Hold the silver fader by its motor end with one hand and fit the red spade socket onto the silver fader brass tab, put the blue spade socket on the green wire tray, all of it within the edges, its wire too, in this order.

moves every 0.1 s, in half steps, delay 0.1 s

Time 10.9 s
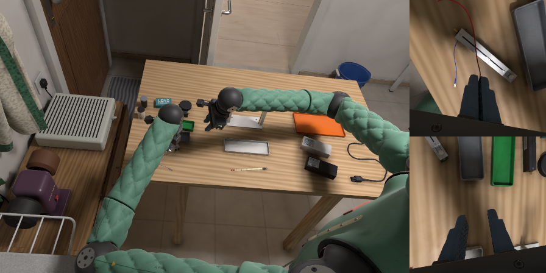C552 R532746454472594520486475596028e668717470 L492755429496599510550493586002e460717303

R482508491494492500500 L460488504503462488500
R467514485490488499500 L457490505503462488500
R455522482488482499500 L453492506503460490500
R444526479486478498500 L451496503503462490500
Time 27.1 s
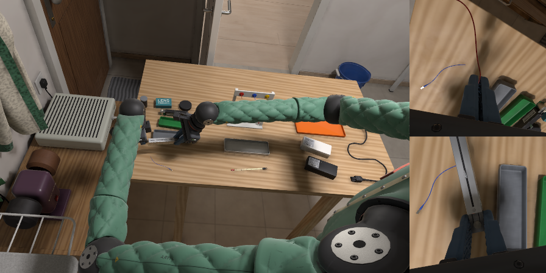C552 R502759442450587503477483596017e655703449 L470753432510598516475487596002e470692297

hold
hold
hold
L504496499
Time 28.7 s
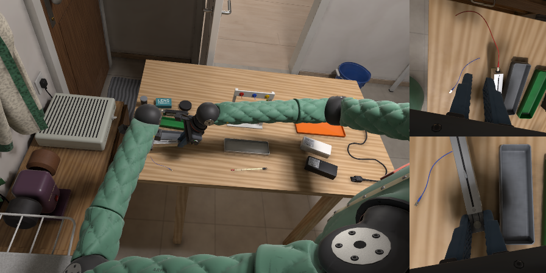C552 R507764442458591501483492598017e656704448 L477744422494597522512478597017e464686284

R518522501491510487500 L529490470503532521500
R511518499494508492500 L526490472503528519500
R506514500497506495500 L526492474502526517500
R502512499 L520494480500520515500
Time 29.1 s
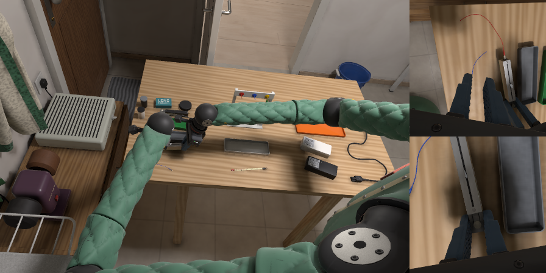C552 R510770442466594497490499600017e655705447 L483743416486595526536480591017e462684278

R502510499 L514494487499512510500
R502508499 L510496494
hold
L504498499500500500500
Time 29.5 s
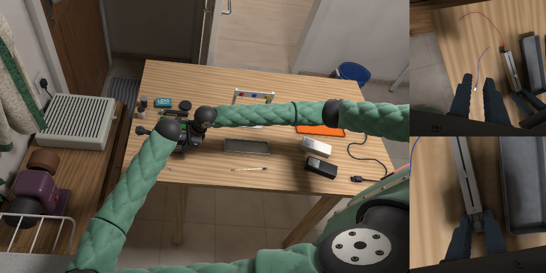C552 R511773442468595498491500600017e655706446 L486742413481594528546483587017e462683276

hold
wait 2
R502496499500500500510
hold
hold
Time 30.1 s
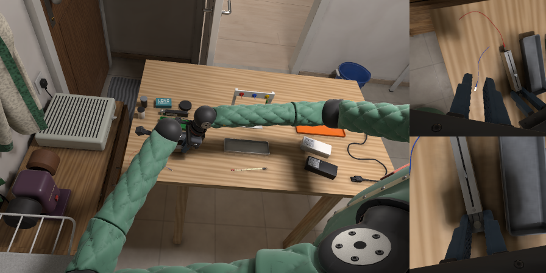C552 R510773442468595498491500600017e654706446 L486742413481594528546483587017e462683276

hold
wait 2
R506490502
R510474501
R522458502
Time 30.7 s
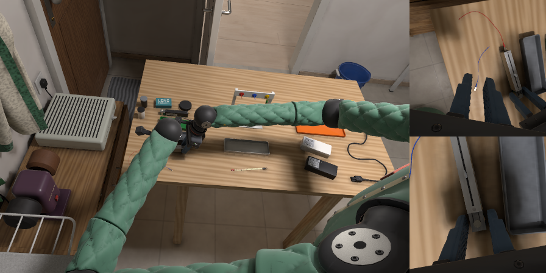C552 R511772442468595498491500600027e655706447 L486742413481594528546483587017e462683276

R537444500502502501500
R556442501504504499500 L506500500
R575442497509508498500 L510506501498502501500
R587448499511510499500 L516516502496502501500
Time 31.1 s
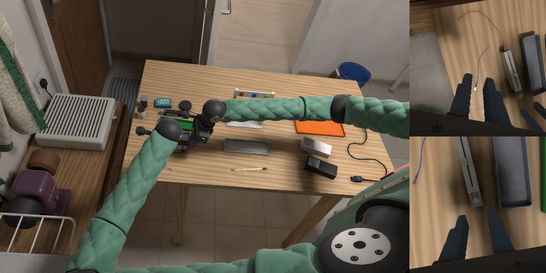C552 R519761442468595501493497600027e662703450 L486743413481594528546483587017e462683276

R594448498511510499500 L522526504493502502500
R596448499511510497500 L529536506491502502500
R592450498509510496500 L533542507491504504500
R592450498509510496500 L535546507491504504500
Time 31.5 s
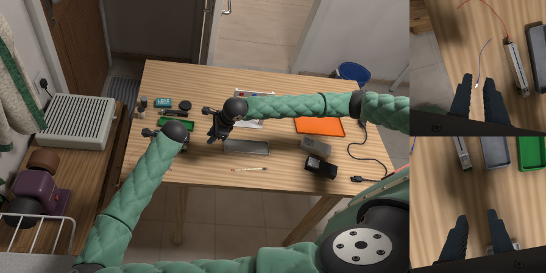C552 R540749442469594512501488599027e682698455 L491750414480595523548489587017e464687282

R594448498509510496500 L536546505489504503500
R587450499509508496500 L531540506489504503500
R579456499507508496500 L524536504491504504500
R565464499507506498500 L515528504493502502500
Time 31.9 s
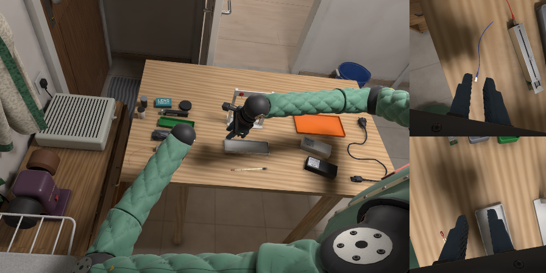C552 R556740442472594519507482598027e693694457 L497759416479596517551496586017e467690287

R544474497505504497500 L508518502493502502500
R526484497 L504512501
R511492497501502498500 L502504499
hold
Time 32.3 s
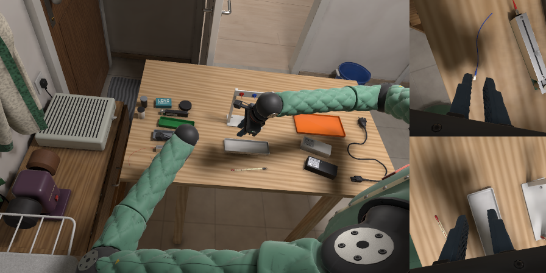C552 R565736442474594522509480597027e702690457 L499763416478597513552500585017e469692291

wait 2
R501498498
hold
R499500498
L499496498
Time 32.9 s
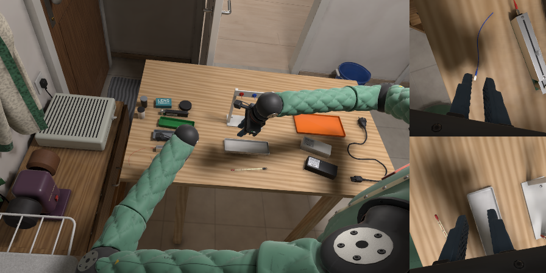C552 R564736442474594522509480597027e701690457 L499763416478597513552500586017e469692291

hold
hold
hold
L498516499499500498496
L496534501
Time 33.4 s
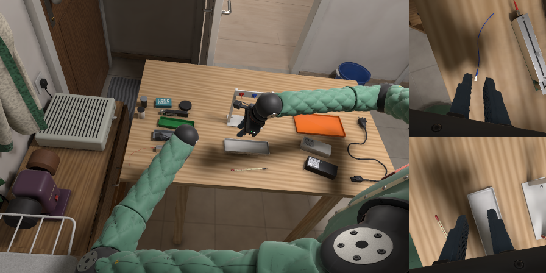C552 R564736442474594522509480597027e701690457 L498763416478597513552500586017e468692291

L493542502
L493536502e516520510
L492530500
R501496496 L496524499
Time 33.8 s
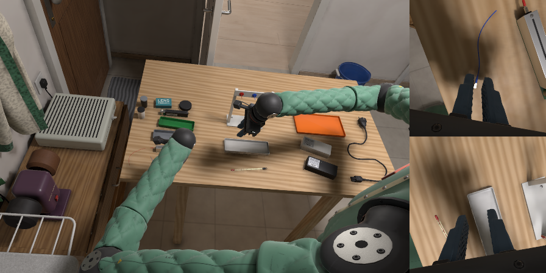C552 R564736442474594522509480597027e701690457 L497770417479597513552500586013e470694291

L498512501500500500500
L500504500
hold
hold
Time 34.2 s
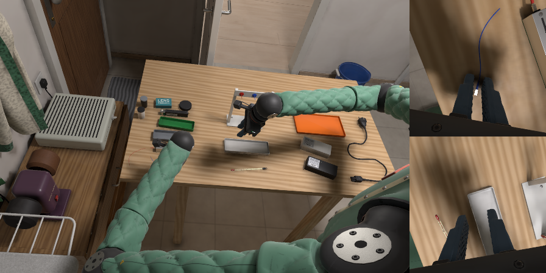C552 R564736441474594522509480597027e701690457 L496774417479597512552500586013e471695292

L501498498500500500487
hold
hold
hold
hold
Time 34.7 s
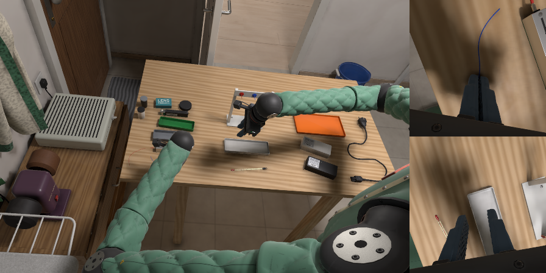C552 R564736442474594522509480597027e701690457 L496774417479597512552500586002e471695292

hold
L501482498
L501464498
L499438502
L502426507502496501500
L511428536506488502500
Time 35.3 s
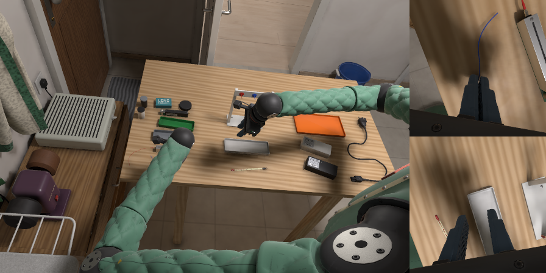C552 R564736442474594522509480597027e701690457 L496768417479597513552500585002e470693292

L519442567508480502500
L527462590508476502500
L530474597506478502500e544518599
L530484597504482499500e550518600
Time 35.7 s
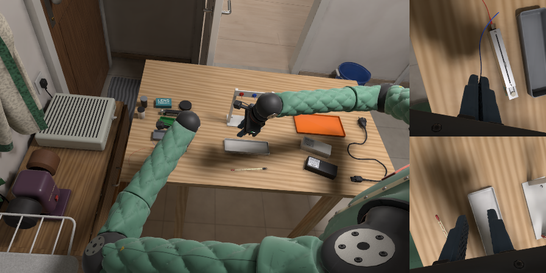C552 R564736441474594522509480597027e701690457 L500756432476596514539496592002e474693307

L530490595504482499500e552514599
L528496595504482499500e555510602
L528500597502482499500e561506605
L525508592501482498500e565502605
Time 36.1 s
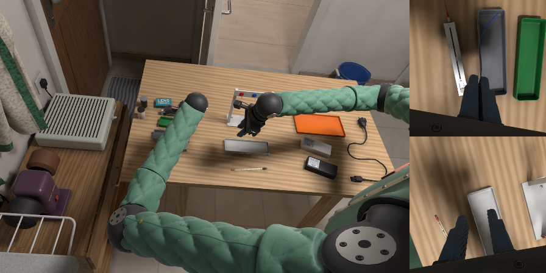C552 R564736442474594522509480597027e701690457 L505755450476596513528494596002e481695322

L525516592499480498500e573498607
L520524580494480498500e576498603
L512528563494480498500
L506528539496486499500
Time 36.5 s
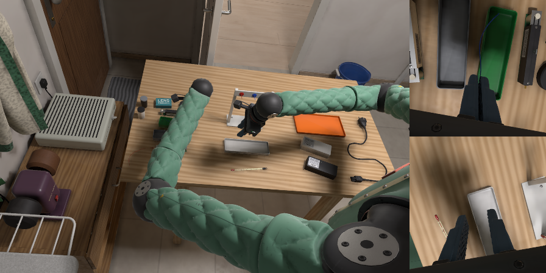C552 R564736442474594522509480597027e701690457 L510758469476597507515496599002e494695342

L500524515498492499500
L500514500
L499504496
hold
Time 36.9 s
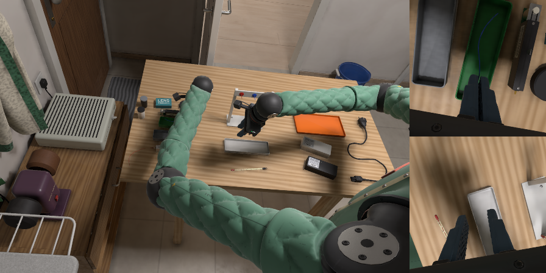C552 R564736442474594522510480597027e701690457 L511764475476597503507499600002e500695349

hold
L501510498
L501522498500502500500
L501530496
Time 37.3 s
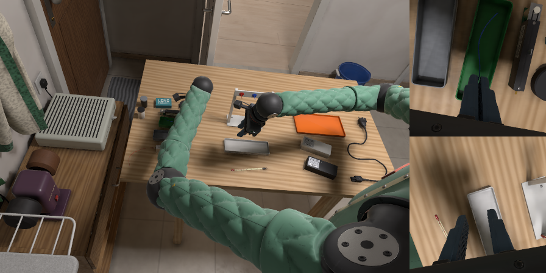C552 R564736442474594522510480597027e701690457 L511764475476597503507499600002e501695349

L501528496
L501524496
L499520496
L499510498
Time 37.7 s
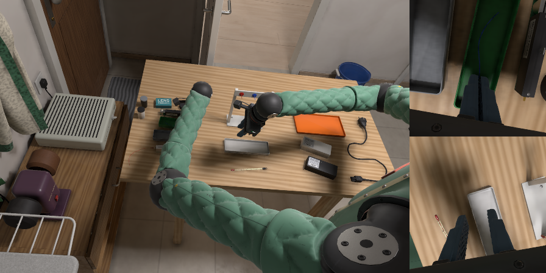C552 R564736442474594522509480597027e701690457 L511771475476597503508499600002e503697349

hold
hold
hold
L501496498500500500510
L501496498500500500507
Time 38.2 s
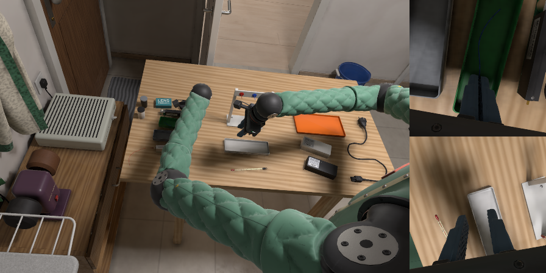C552 R564736442474594522509480597027e701690457 L511773475476597503508499600002e503697349

hold
hold
hold
hold
L501488496
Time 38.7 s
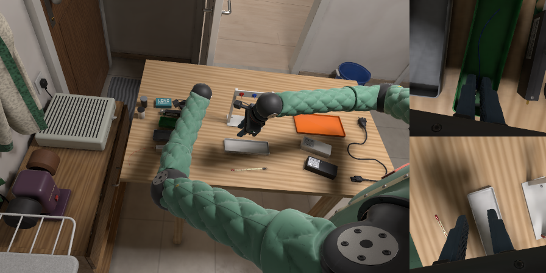C552 R564736442474594522509480597027e701690457 L511773475476597503508499600008e503697349

L505472495
L508452492502500499500e499494504
L506440485e489494493
L494436467507500498500e470496471
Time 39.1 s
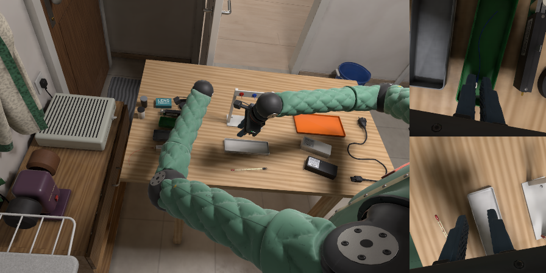C552 R564736442474594522509480597027e701690457 L512766474477597504508498600008e502697348

L477436448511502497500e449500443
L465438430516502496500
L460440425518500495500
L459436423519500493500
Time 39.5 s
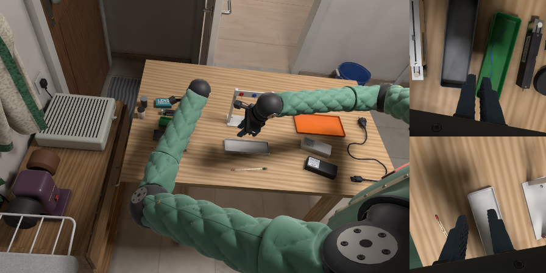C552 R564736442474594522509480597027e701690457 L507754463479597513509489599008e491697335

L461436423517500492500
L463440428516502494500e455496411
L466446433516502496500e464498418
L473458445512500495500
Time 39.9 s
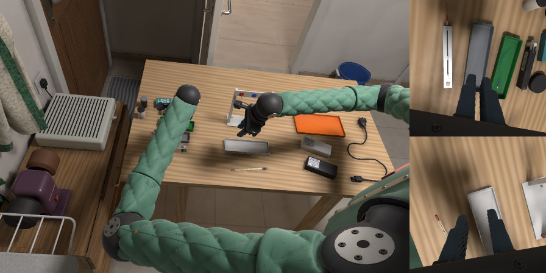C552 R564736442474594522509480597027e701690457 L500741448483595525509476597008e478695314

L478466459509500496500
L488480476
hold
hold
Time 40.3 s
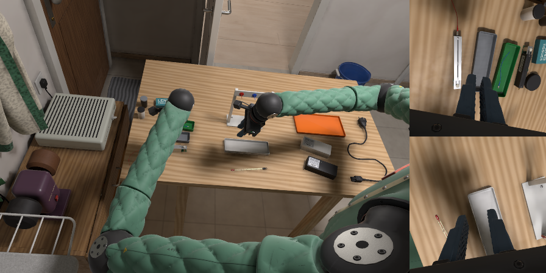C552 R564736441474594522509480597027e701690457 L496736441485594531509470595008e473694302

hold
L501496498
hold
hold
